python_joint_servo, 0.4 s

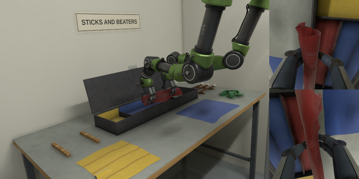R joints -16 13 85 -10 -67 -163, 574 -91 918, -12 -1 -99, -99 0 12, 10, tips 0 -14 145, 12 13 146, -12 14 147. L joints -14 12 86 -9 -66 -165, 575 110 918, -12 0 -99, 99 0 -12, 0, tips 0 5 143, 12 -7 145, -12 -8 145. Torso joints 750. Base. Camera -289 1004 1295, 72 -65 -24, -68 -73 -8
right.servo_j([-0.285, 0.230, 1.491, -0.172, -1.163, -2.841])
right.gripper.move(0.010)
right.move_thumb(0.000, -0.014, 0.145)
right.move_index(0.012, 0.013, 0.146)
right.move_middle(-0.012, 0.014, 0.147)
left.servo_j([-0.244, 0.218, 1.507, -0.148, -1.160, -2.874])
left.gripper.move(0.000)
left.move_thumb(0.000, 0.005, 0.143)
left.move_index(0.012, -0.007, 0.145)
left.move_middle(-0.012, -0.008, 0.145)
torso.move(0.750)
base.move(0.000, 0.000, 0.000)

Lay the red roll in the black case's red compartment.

right.servo_j([-0.259, 0.352, 1.310, -0.154, -1.122, -2.854])
right.gripper.move(0.000)
right.move_thumb(0.000, -0.009, 0.144)
right.move_index(0.012, 0.011, 0.145)
right.move_middle(-0.012, 0.010, 0.146)
left.servo_j([-0.220, 0.342, 1.325, -0.130, -1.121, -2.894])
left.gripper.move(0.001)
left.move_thumb(0.000, 0.001, 0.141)
left.move_index(0.012, -0.004, 0.144)
left.move_middle(-0.012, -0.005, 0.144)
